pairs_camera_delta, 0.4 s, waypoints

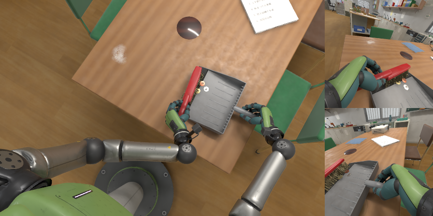R 337 16 1025, -60 -15 79, 44 -88 17, 15, tips 16 30 125, 20 60 126, 4 60 125, -12 53 122, -28 54 109. L 86 -9 1014, 43 -51 74, 83 55 -10, 15, tips 19 -31 124, 21 -63 125, 5 -59 124, -12 -47 116, -21 -34 96. Camera 1798, -1 -20 -98

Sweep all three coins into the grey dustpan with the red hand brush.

R: position x=+0 y=+0 z=+0 rotation rx=+0.0 ry=+0.4 rz=-0.2 grip=-15 thumb thumb_x=-1 thumb_y=+37 thumb_z=-16 index index_x=+0 index_y=-24 index_z=-11 middle middle_x=+1 middle_y=-14 middle_z=-7 ring ring_x=+1 ring_y=-5 ring_z=-3 little little_x=+0 little_y=+0 little_z=+0 | L: position x=+30 y=+7 z=-2 rotation rx=+3.3 ry=-7.9 rz=+10.2 grip=-15 thumb thumb_x=-2 thumb_y=-36 thumb_z=-17 index index_x=-1 index_y=+19 index_z=-7 middle middle_x=+0 middle_y=+11 middle_z=-4 ring ring_x=+0 ring_y=+1 ring_z=-1 little little_x=+5 little_y=+3 little_z=-4
